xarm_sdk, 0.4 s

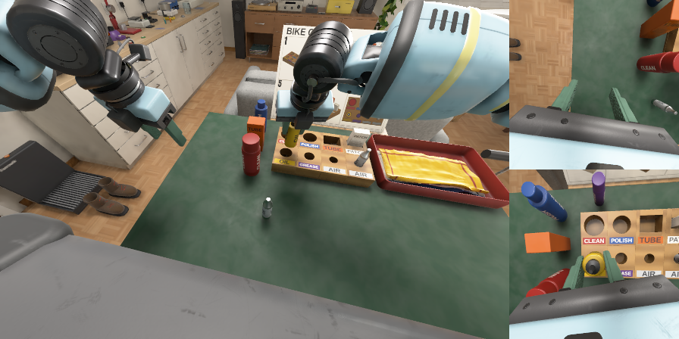R 577 -9 122, 37 7 -93, 19 -98 0, 34. L 445 269 159, 26 -4 -97, -14 -99 0, 60. Base. Head 12 52. Camera 197 16 416, 60 13 -79, 21 -98 0
right.set_servo_cartesian([576.8, -8.9, 122.3, 179.7, -22.1, 11.3])
right.set_gripper_position(263)
left.set_servo_cartesian([444.6, 269.5, 159.0, 180.0, -15.0, -8.2])
left.set_gripper_position(460)
base.move(0.0, 0.0, 0.0)
head.move(12.1, 52.1)

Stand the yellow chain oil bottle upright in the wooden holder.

right.set_servo_cartesian([571.2, -3.7, 119.8, 179.8, -22.0, 11.3])
right.set_gripper_position(243)
left.set_servo_cartesian([444.5, 269.4, 159.1, 180.0, -15.0, -8.2])
base.move(-0.2, -0.2, 0.0)
